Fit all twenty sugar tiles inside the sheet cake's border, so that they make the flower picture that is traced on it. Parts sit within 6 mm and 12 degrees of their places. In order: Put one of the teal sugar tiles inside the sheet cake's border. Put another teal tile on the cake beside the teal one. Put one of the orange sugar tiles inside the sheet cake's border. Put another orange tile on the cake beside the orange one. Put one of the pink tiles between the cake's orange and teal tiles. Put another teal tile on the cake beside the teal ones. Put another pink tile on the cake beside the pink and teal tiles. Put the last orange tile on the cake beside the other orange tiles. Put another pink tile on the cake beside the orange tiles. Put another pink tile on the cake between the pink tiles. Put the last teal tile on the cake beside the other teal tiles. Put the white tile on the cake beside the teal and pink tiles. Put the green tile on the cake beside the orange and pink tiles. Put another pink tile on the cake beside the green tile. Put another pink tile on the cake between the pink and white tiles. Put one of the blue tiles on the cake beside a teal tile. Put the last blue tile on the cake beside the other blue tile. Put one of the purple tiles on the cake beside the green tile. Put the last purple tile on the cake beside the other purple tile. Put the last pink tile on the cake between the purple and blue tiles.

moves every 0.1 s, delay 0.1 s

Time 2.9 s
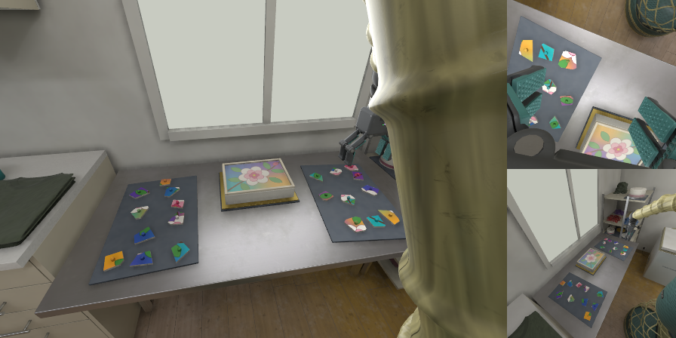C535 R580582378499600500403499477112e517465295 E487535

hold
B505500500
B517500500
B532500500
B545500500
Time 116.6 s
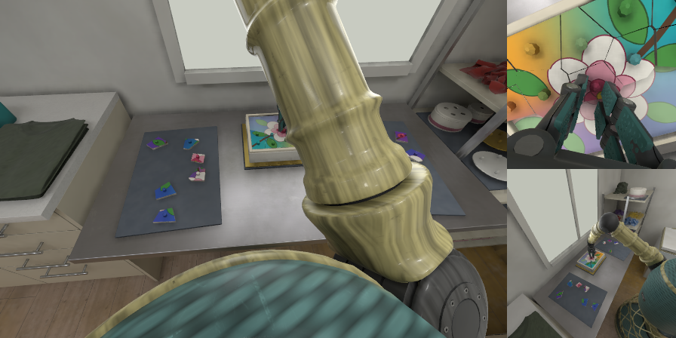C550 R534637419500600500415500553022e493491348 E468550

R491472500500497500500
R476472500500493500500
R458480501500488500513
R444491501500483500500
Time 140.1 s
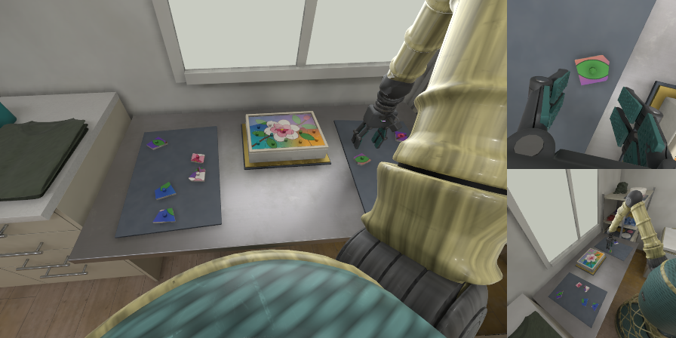C550 R608639399500600500400500498067e578478345 E468550

R502523495
R503526497
R501523498
R501515499
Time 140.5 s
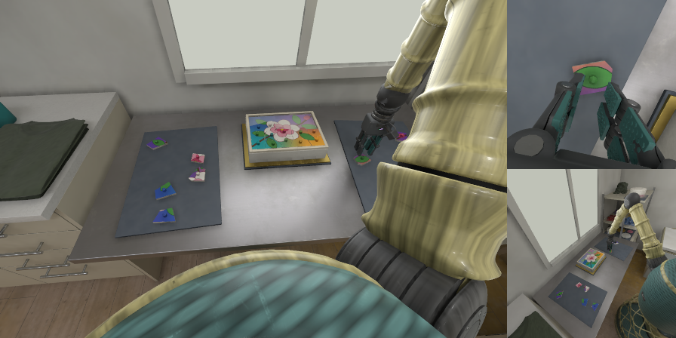C550 R609648397500600499400500498030e581484349 E468550

R500507498
hold
hold
R499499500500500500479
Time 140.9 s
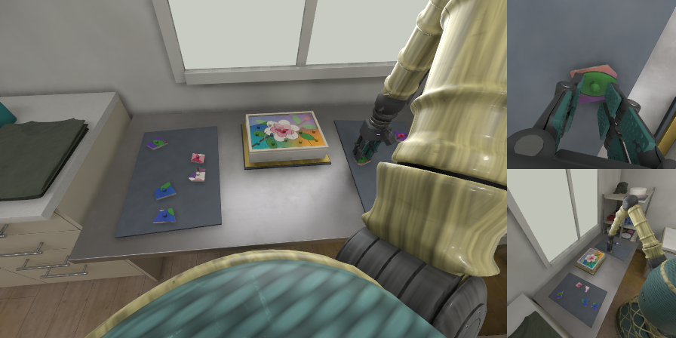C550 R609652397500600499400500498030e583487351 E468550

hold
hold
hold
hold
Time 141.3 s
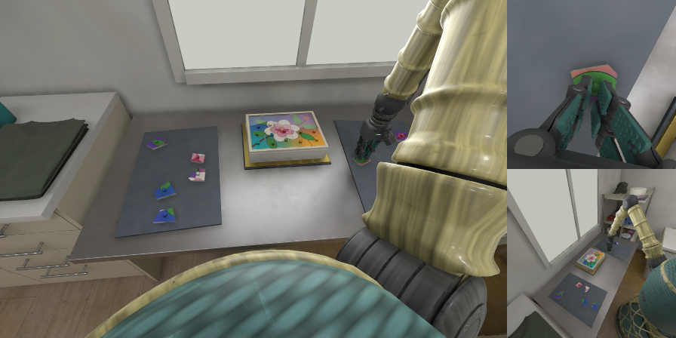C550 R609652397500600499400500498012e583487351 E468550

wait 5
R499487500
R499473500e488483487
R497457501501501500500
R492448504500502500500
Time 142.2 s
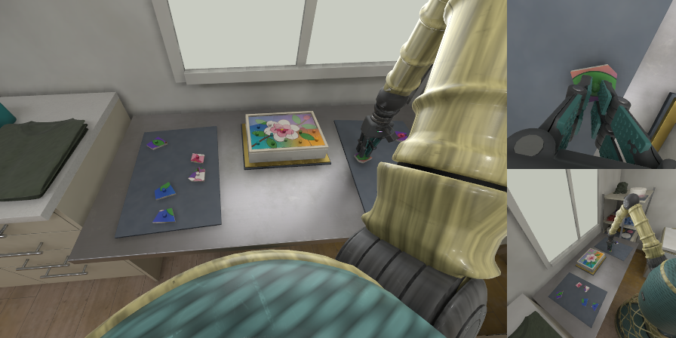C550 R608647397500600499400500497011e580483348 E468550

R480449512500505500500
R468460522500508500500
R459477531500511500500
R453491535499513500500
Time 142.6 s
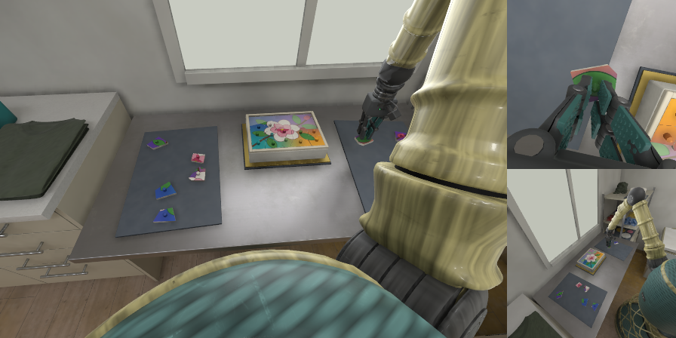C550 R601627403500600500400500505011e568472341 E468550

R450498536500514500500
R449499535500514500500
R450499535501513500500
R450501535501513501500
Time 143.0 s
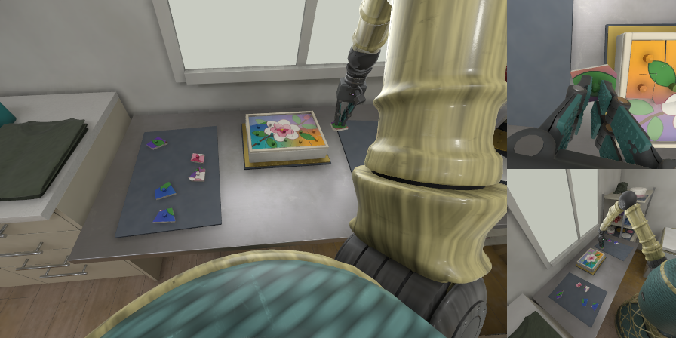C550 R581625417500600499403501524011e547476348 E468550

R457506530500511501500e463517515
R467512523500509501500
R482517513501505500500
R494519505501502500500
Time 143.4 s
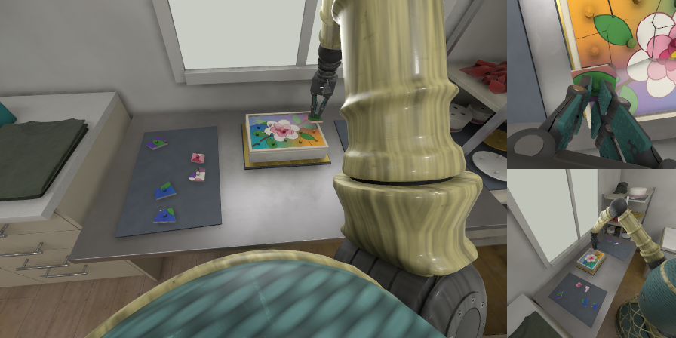C550 R563627430500600499408501540011e531483354 E468550

R500513500
hold
hold
hold
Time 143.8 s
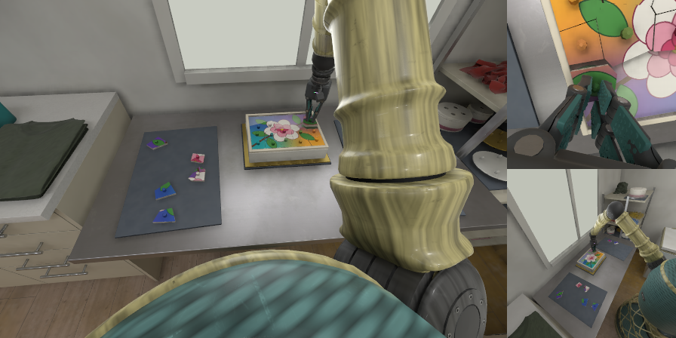C550 R561633432500600499409501542011e530486357 E468550

R501499499
hold
R502500500
hold
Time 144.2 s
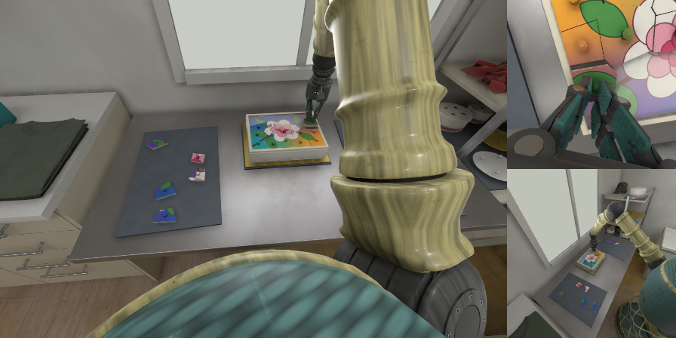C550 R561633432500600500409500542011e530486357 E468550

hold
R500499499
hold
hold
R499500500
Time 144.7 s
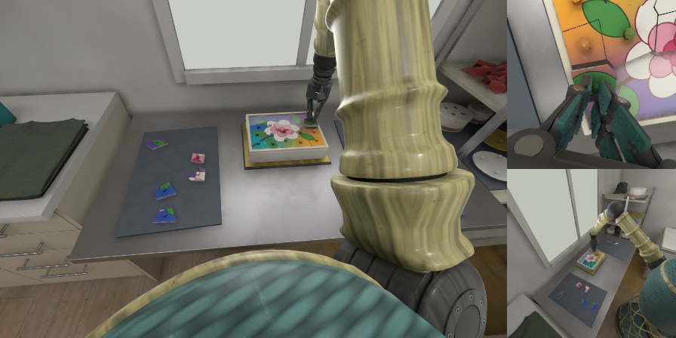C550 R562633432500600500409500542011e531486357 E468550

R498502500
R498505499
R500507499
R501506497
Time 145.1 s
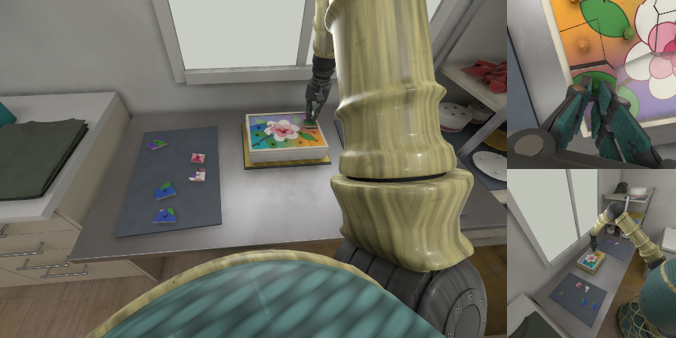C550 R561634432500600500409500542011e531487358 E468550

R502503496
R501502496
R500502498
R500502499
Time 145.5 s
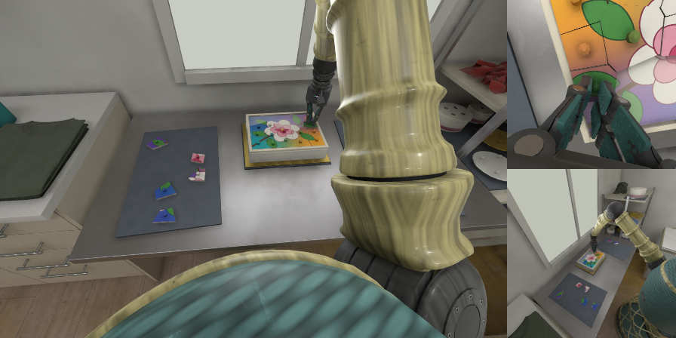C550 R562636430500600500409500542011e531487359 E468550

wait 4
R499500500
hold
hold
R499499499
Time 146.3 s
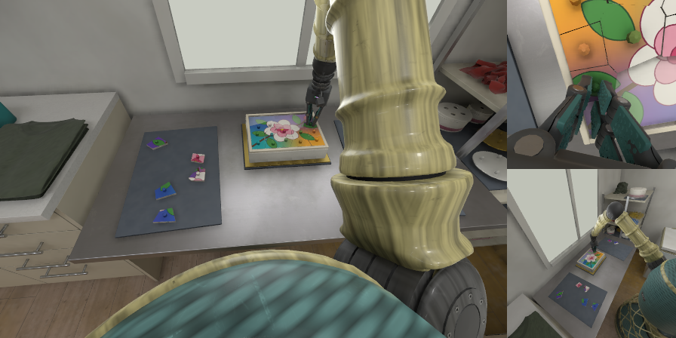C550 R562637430500600500409500542011e531488359 E468550

hold
hold
R500500500500500500510
hold
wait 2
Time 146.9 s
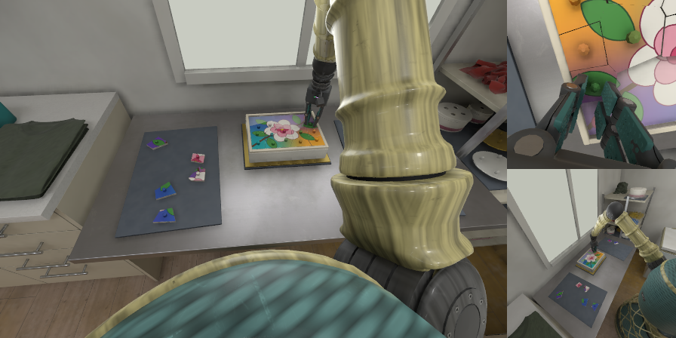C550 R562637430500600500409500542022e531488359 E468550

R499492499
R499480499
R492472496500498500500
R478471490500493500500
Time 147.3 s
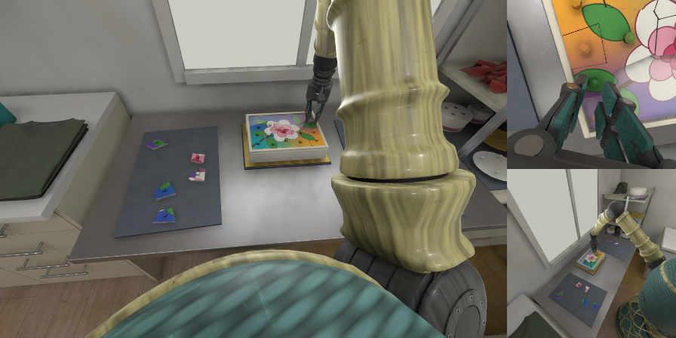C550 R561632430500600500409500541022e531486357 E468550

R462479483500488500513
R450490477500484500500
R443498474500482500526e476487479
R442500474500481500500e475489480
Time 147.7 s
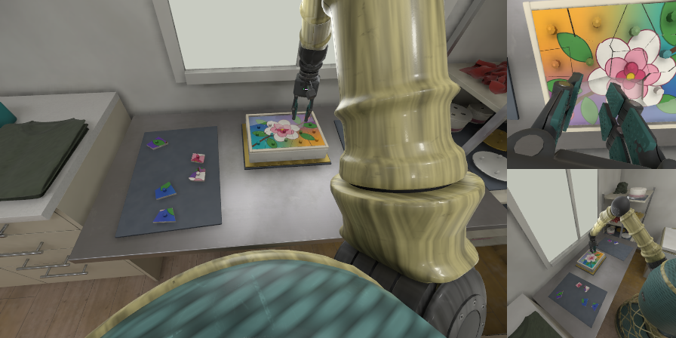C550 R547625424500600500404500527034e525478347 E468550

R441500473499480500513e477490480
R441499472499480501500e479491480
R441500472500481501508e480492481
R441500473500481501500e480493482
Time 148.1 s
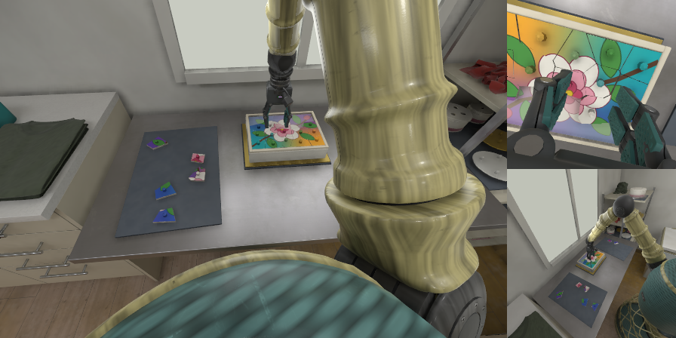C550 R519625411500600500400500494065e513473339 E468550

R441500473499481501500e480494482
R441499473499481500500e480496482
R441499473500481500500e480497482
R441499473500481501500e480498483
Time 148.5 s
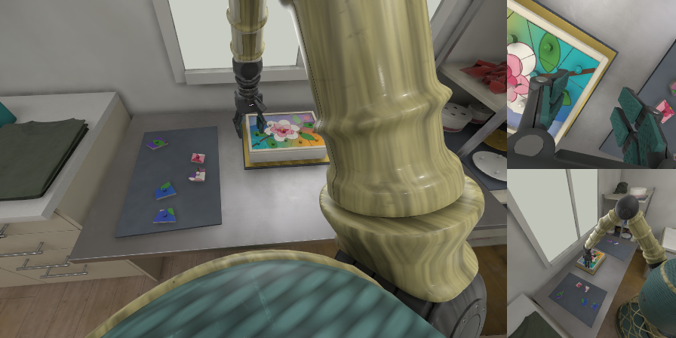C550 R494625399501600500406501466067e504471330 E468550

R441500473499481501500e480499484
R442500473499481501500e480500485
R441500474500481501500
R441500473500481501500
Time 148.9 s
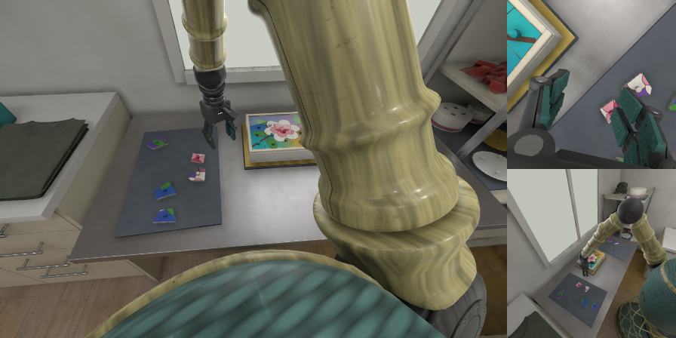C550 R470625388501600500419501441067e493471322 E468550

R446508475499482501500
R454521479499485501500
R468530486500489501500
R484531493
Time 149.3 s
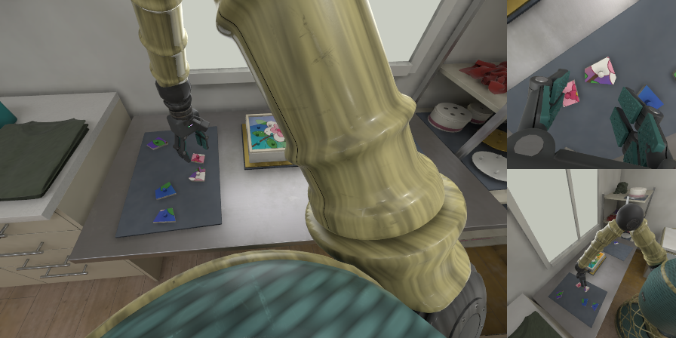C550 R448631378501600500436501423067e483474319 E468550

R495522498
R499510500500500501500
hold
hold
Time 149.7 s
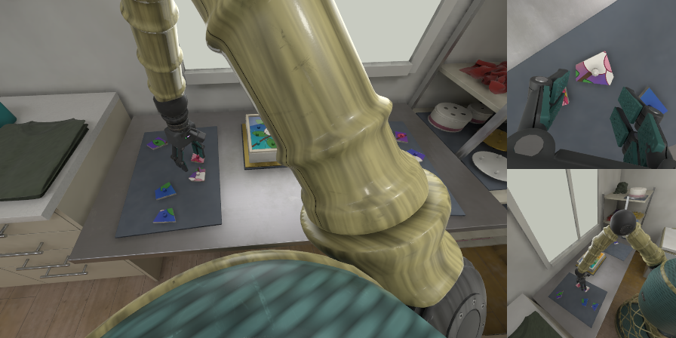C550 R445639377500600500438500422067e479479323 E468550

R501499500
hold
hold
R501500500
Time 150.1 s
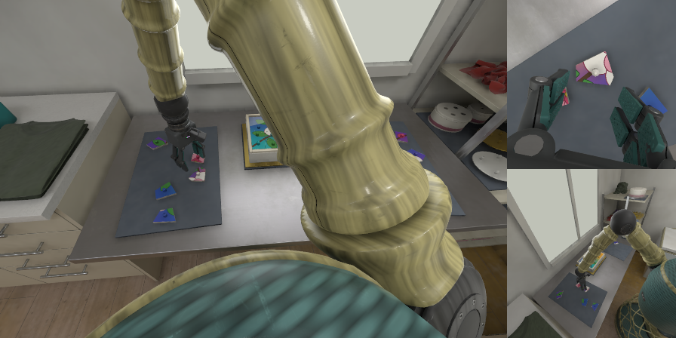C550 R446638377500600500438500422067e479479323 E468550

hold
hold
hold
R501507499500500500463
R502515498
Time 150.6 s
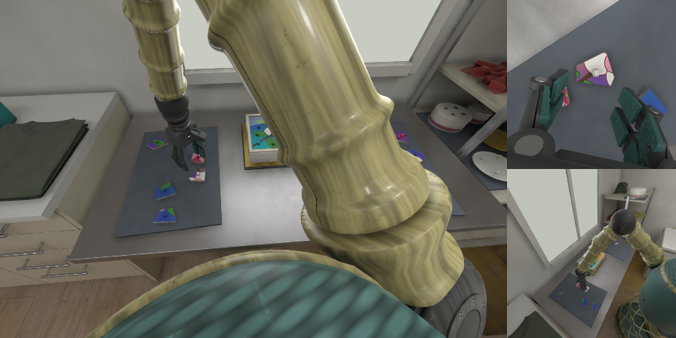C550 R446639377500600500438500422067e480479323 E468550

R502524497
R501528497
R501524498
R500516499
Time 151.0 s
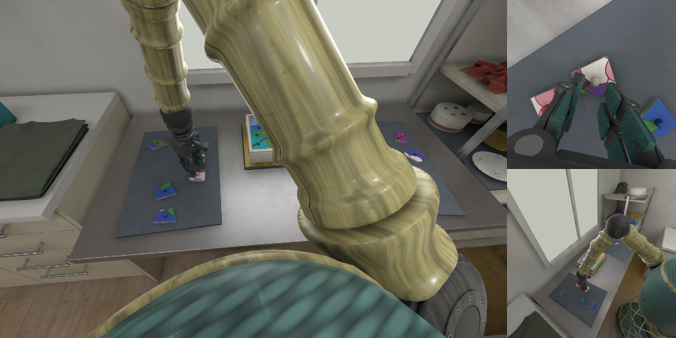C550 R447649376500600500438500422030e477484328 E468550

R500507500500500500500
hold
hold
R500500499500500500479
hold
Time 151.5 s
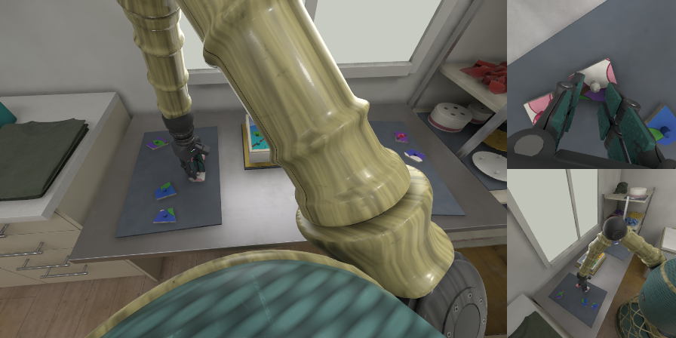C550 R447652376500600500438500422030e476487330 E468550

R500500500
hold
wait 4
R499499499
hold
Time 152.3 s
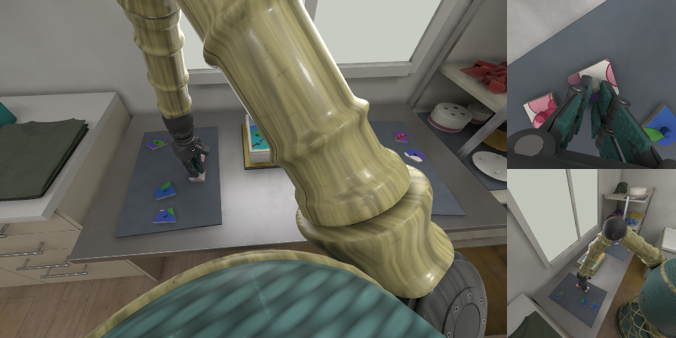C550 R447652376500600500438500422012e476488331 E468550

hold
hold
R500488500
R500474500e506484484
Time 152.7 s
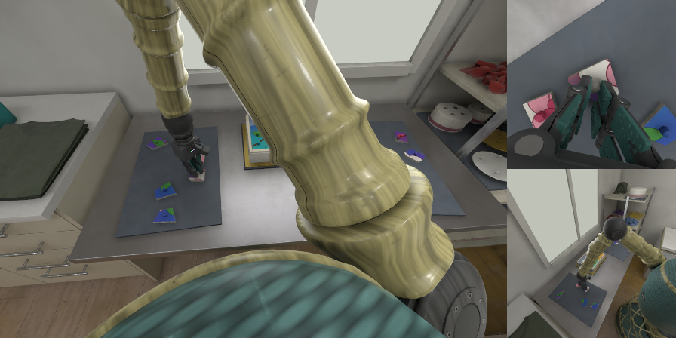C550 R447652376500600500438500422012e475487330 E468550

R503457501500501500500
R508448504500503500500
R521450513500508500500
R535461521500514500500
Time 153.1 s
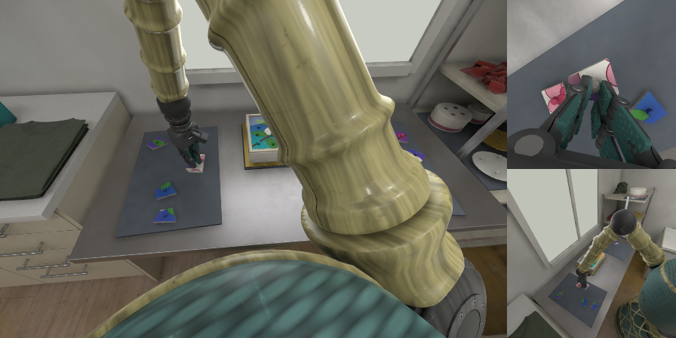C550 R448636377500600500437500423012e481477322 E468550

R546478527499518500500
R552492530500520499500
R554499531500521499500
R554500530500521500500e516502516
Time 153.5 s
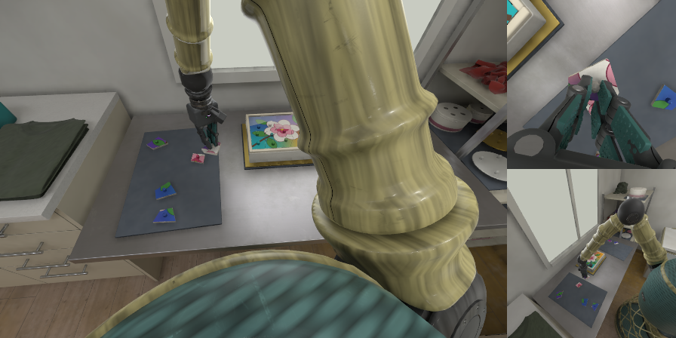C550 R466625387500600500420500441012e492471321 E468550

R555500531500521500500e515503517
R555500531500521499500e515504518
R554500531500521499500
R554500531501521499500
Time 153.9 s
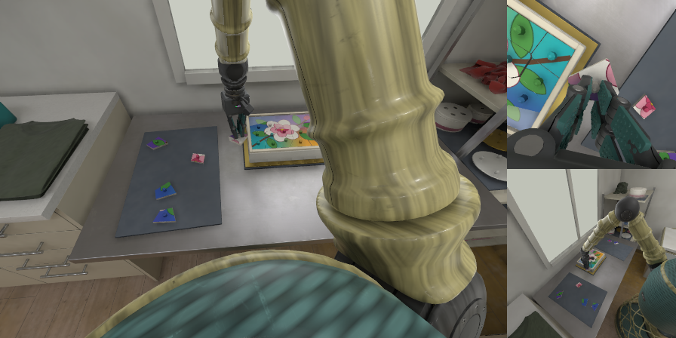C550 R489625400499600499405499468012e500472329 E468550

R554500531501521499500
R554500530500521499500
R555500531500521499500
R555500531501521499500
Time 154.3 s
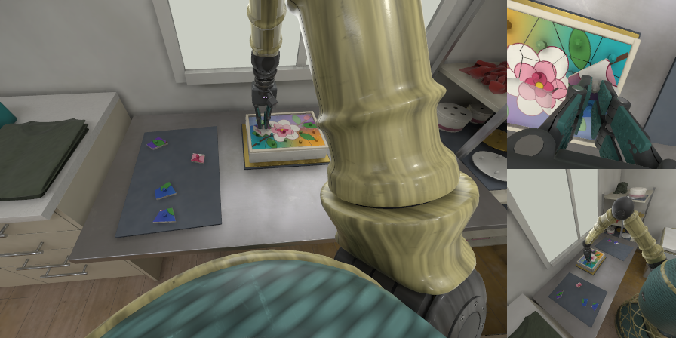C550 R513625414499600499400499499012e509475338 E468550

R553500531501521499500e513513521
R552500530501520499500e512515521
R545505526501517499500e512516521
R536511520500514500500e511517521
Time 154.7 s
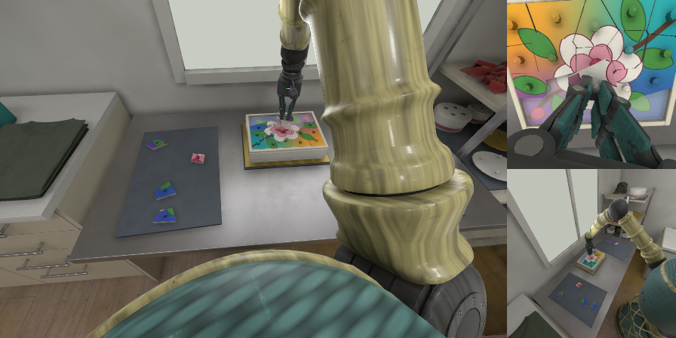C550 R533625425499600499404500526012e516480347 E468550

R521517512500508500500e507516518
R508520504501503499500e503513514
R500513500
hold
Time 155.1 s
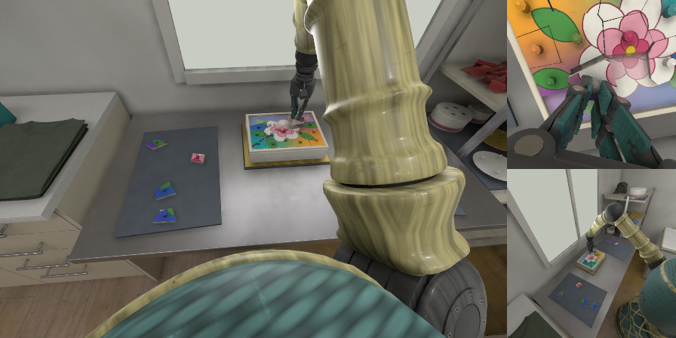C550 R546632432499600499409500542012e520486355 E468550

R499499499500500500500
hold
hold
hold
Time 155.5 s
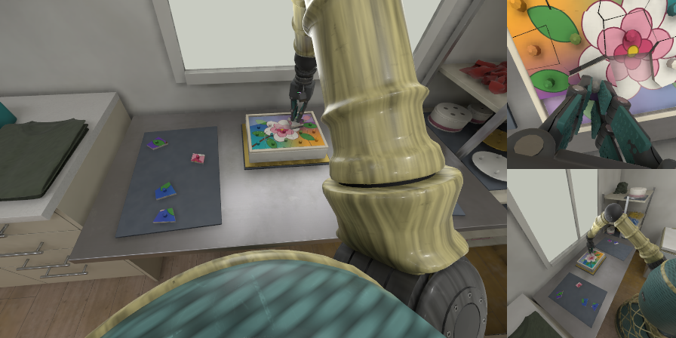C550 R546633432500600500410500543012e520487356 E468550

hold
R498499499
hold
hold
